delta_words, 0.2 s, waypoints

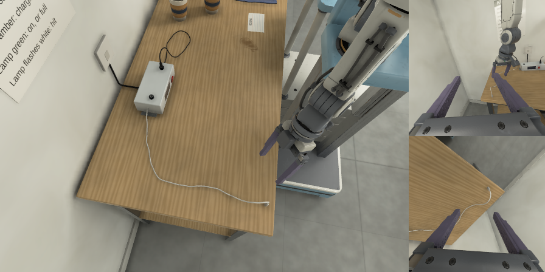R 191 625 221, -27 93 -26, 34 -16 -93, 80. L 481 464 154, -98 7 -19, -18 14 97, 80. Camera 799, 1 90 44, 100 -2 0

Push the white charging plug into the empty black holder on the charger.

R right 27 down 38 near 26 tipaway 3 ccw 25 tipleft 6 L right 0
